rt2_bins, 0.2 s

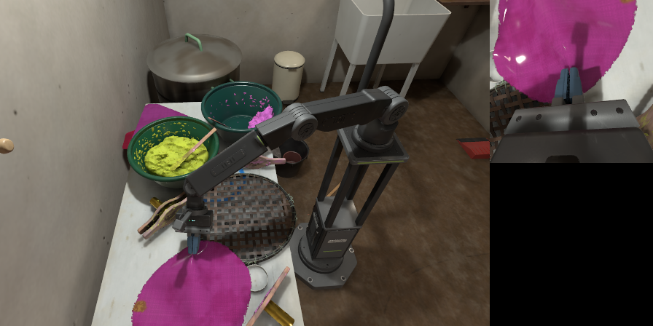R 592 305 815, 9 66 -74, 99 -14 0, 2. Camera 481 690 1599, -5 -66 -75, -100 7 1

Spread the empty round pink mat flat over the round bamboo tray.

0 119 119 136 130 127 120 255
